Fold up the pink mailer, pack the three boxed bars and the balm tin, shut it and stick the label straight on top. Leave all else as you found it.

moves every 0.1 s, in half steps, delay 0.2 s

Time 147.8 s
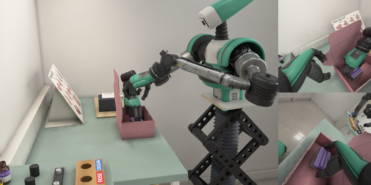C515 R496616556500600500519500402088t515496624i524598625m506598625r490541559l478540554e531581650 L496576521485592535599516502043t514482624i524424625m506424625r490460567l479461560e602556468

R500422506500504500500l501499504
R498428535500516500500r500500502l500500502
R496458568500526500500l500500501
R490480593500528500500e514502589
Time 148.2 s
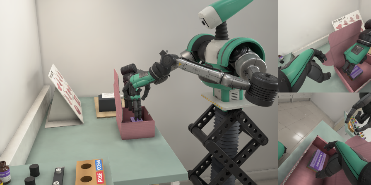C515 R496605557500600499516500401088t514495624i524598625m506598625r490540565l479539559e529578651 L496576521485592535599516502043t514482624i524424625m506424625r490460567l479461560e602556468

R488488603500528500500t500501500i499499500e521500595
R486488606499530498500m500499500
R486488606501532497500t500503500i500497500m500498500
R486486604502532499500t500504501
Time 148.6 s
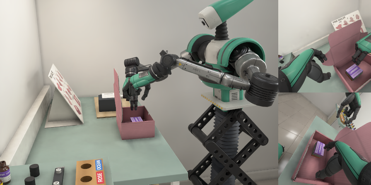C515 R494601576499600499495499400087t515496624i524598625m506598625r490540566l478539560e532578668 L496576521485592535599516502043t514482624i524424625m506424625r490460567l479461560e602556468

R484486604502532499500t501509501i500495501m500496500r500501498l501500498
R482488605502532499500t500501500i500499500m499500500r500500501l501500500
R482490605500532500500t500503500i500498500m500499500r501500500
R484492604500532500500t500498500m500498500r500500501l500500501
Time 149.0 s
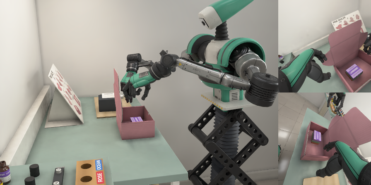C515 R490598599499600500472499404077t515502625i524594626m506595625r490540565l479539559e540576686 L496576521485592535599516502043t514482624i524424625m506424625r490460567l479461560e602556468

R484494604502534499500t500502500
R481496603502534499500t500506500i500497500m500496500r500500498l500500498
R479498604500532500500t500499500i500499500m500499500r500500501l500499500
R477500605500532500500r500500501l500500501e551450551
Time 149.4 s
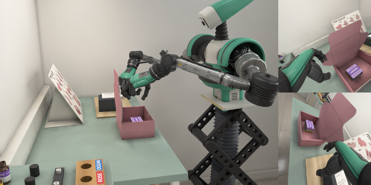C515 R487597621499600500449499414076t515502625i524593625m506594625r490540566l479539559e551571701 L496576521485592535599516502043t514482624i524424625m506424625r490460567l479461560e602556468

R477500605502534499500t500496499i500501500r500500501l500500501e549446546
R477500605500534500500e546444538
R477500603500534500500e544444532
R477498603500532500500
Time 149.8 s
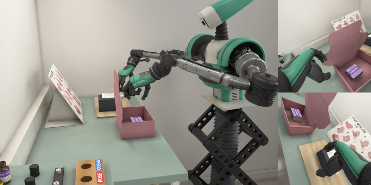C515 R481597646499600500428499431076t515501624i524592625m506593625r490540566l478539560e564558714 L496576521485592535599516502043t514482624i524424625m506424625r490460567l479461560e602556468

R475498603500532500500
R475500603502534499500
R472500602502534499500
R472498602500532500500
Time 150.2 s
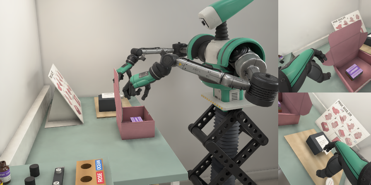C515 R477597665499600500415499448076t515501624i524592625m506593625r490540566l478539560e570549718 L496576521485592535599516502043t514482624i524424625m506424625r490460567l479461560e602556468

R472498602500532500500
R473500598500532500500
R477500586500528500500
R483500558503520501500
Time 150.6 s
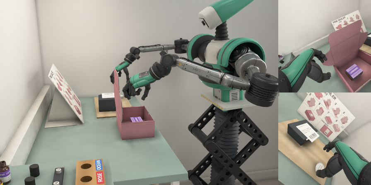C515 R471597686500600500405500470076t515501624i524592625m506593625r490540566l478539560e574543719 L496576521485592535599516502043t514482624i524424625m506424625r490460567l479461560e602556468

R492498529503510501500
hold
hold
R500500500
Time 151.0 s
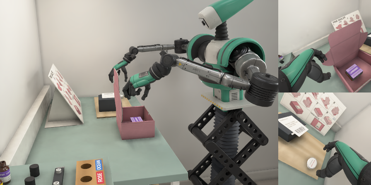C515 R468597697500600500402500482076t515501624i524592625m506593625r490540566l478539560e574543719 L496576521485592535599516502043t514482624i524424625m506424625r490460567l479461560e602556468

R500500500
R500506500
R502532499
R502560499
R502576499
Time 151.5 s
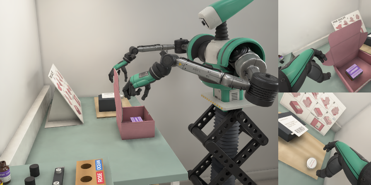C515 R468597697500600500402500482076t515501624i524592625m506593625r490540566l478539560e574543719 L496576521485592535599516502043t514482624i524424625m506424625r490460567l479461560e602556468

R500578500
R500578500
R499574498
R500556500
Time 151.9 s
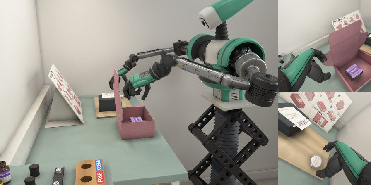C515 R468611697500600500402500481076t515501624i524592625m506593625r490540566l478539560e573547719 L496576521485592535599516502043t514482624i524424625m506424625r490460567l479461560e602556468

R500534500
R501514502
hold
hold
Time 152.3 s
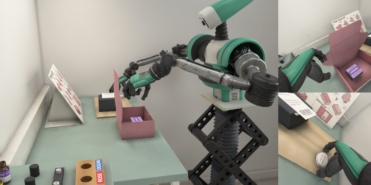C515 R468624697500600500402500481076t515501624i524592625m506593625r490540566l478539560e571553718 L496576521485592535599516502043t514482624i524424625m506424625r490460567l479461560e602556468

Rt500505500i500497500m500497500
Rt500507500i500495500m500495500
Rt500507500i500495500m500495500
Rt500506500i500495500m500495500
Rt500506500i500495500m500495500
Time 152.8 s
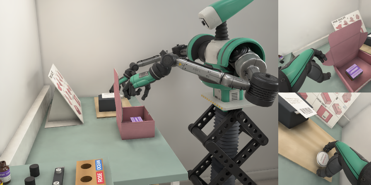C515 R468624697500600500402500481070t515505624i524589625m506590625r490540566l478539560e572553718 L496576521485592535599516502043t514482624i524424625m506424625r490460567l479461560e602556468

Rt500505500i500495500m500495500
Rt500505500i500495500m500495500
Rt500504500i500495500m500495500
Rt500504500i500495500m500495500
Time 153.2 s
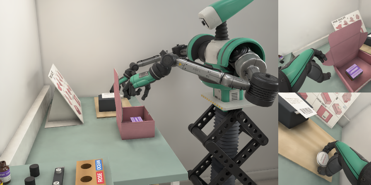C515 R468624697500600500402500481057t515512624i524583625m506584625r490540566l478539560e572553718 L496576521485592535599516502043t514482624i524424625m506424625r490460567l479461560e602556468

Rt500499500i500501500m500495500
Ri500501500m500495500
Rt500503500i500498500m500499500
Rt500510500i500495500m500498499r500500498l500500499
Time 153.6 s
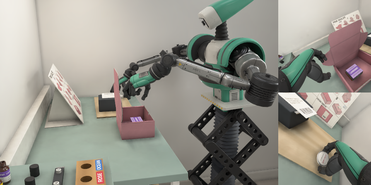C515 R468624697500600500402500481051t515513624i524580625m506579626r490540566l478539560e572553718 L496576521485592535599516502043t514482624i524424625m506424625r490460567l479461560e602556468

Rt501514499i499493500m500497499r500500497l501500497
R500494500m500495499r500500497
R500464500t501512498i499493499m500494498r500500497l501501497
R500430500r500500497l501501497
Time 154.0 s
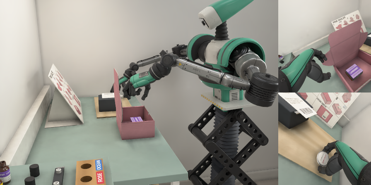C515 R468624697500600500402500481050t515514624i524580626m506578625r490540564l479539558e572553718 L496576521485592535599516502043t514482624i524424625m506424625r490460567l479461560e602556468

R500412500r500500497
R501412497m500495499r500500497l500500498
R502418499
R500428500r500501497l500500498
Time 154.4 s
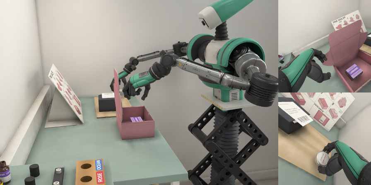C515 R468612697499600500402499482049t515514624i524579625m506577625r490540561l479540555e573547719 L496576521485592535599516502043t514482624i524424625m506424625r490460567l479461560e602556468

R500452500
R500474500
R500490500r499501499l500501499
R500496500
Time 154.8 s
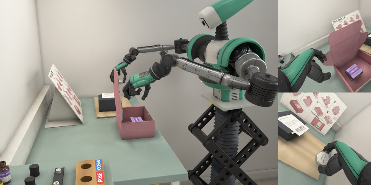C515 R468598697499600500402499482049t515514624i524579625m506578625r491541558l479540552e574543719 L496576521485592535599516502043t514482624i524424625m506424625r490460567l479461560e602556468

hold
Rr500501499l500501499
R502500493
R512500459500498500500
R524500421500496500500
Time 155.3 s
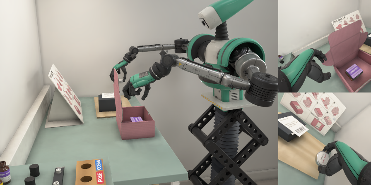C515 R468597697500600500402500482049t515514624i524579625m506578625r490542556l478541551e574542719 L496576521485592535599516502043t514482624i524424625m506424625r490460567l479461560e602556468

R528500400500494500500
R529498395500492500500
R530500397500492500500
R528500400499494498500
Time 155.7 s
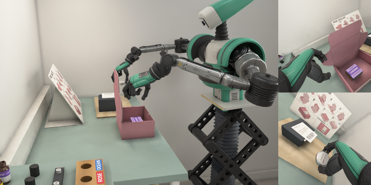C515 R473597680499600501402500478049t515514624i524579625m506578625r490542556l478542551e574542720 L496576521485592535599516502043t514482624i524424625m506424625r490460567l479461560e602556468

R526500398497494499500
R523500397498494501500
R523500397500494500500e461560476
R523500397500494500500
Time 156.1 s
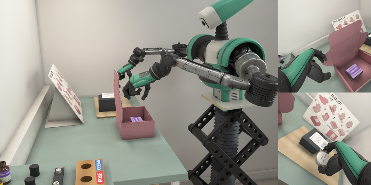C515 R478597659500600500404500474049t515514624i524579625m506578625r490542556l478542551e570550718 L496576521485592535599516502043t514482624i524424625m506424625r490460567l479461560e602556468

R523498397500494500500
R523500397499492498500
R521500398499492498500
R521502398500494500500
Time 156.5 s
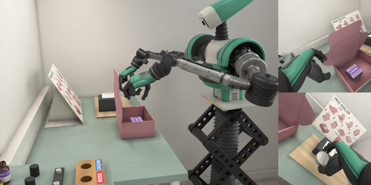C515 R483597637499600500405500469049t515514624i524579625m506578625r490542556l478542551e561563711 L496576521485592535599516502043t514482624i524424625m506424625r490460567l479461560e602556468

R521502396500494500500
R519502397500494500500
R517504397500494500500
R517508397498494501500
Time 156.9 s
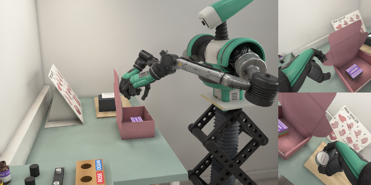C515 R488597615500600500406500465049t515515624i524579625m506578625r490542556l478542551e550574698 L496576521485592535599516502043t514482624i524424625m506424625r490460567l479461560e602556468

R517512397498494501500
R517516397498494501500e464516422
R512520397500494500500
R508526403500494500500
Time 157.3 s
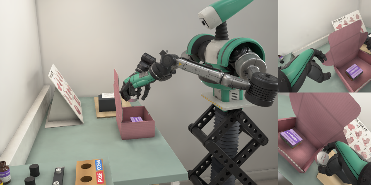C515 R491599593500600500408500461049t515515624i524579625m506578625r490542556l478542551e540581682 L496576521485592535599516502043t514482624i524424625m506424625r490460567l479461560e602556468

R503550428500494500500
R502576459498496501500
R501596485
R499598498
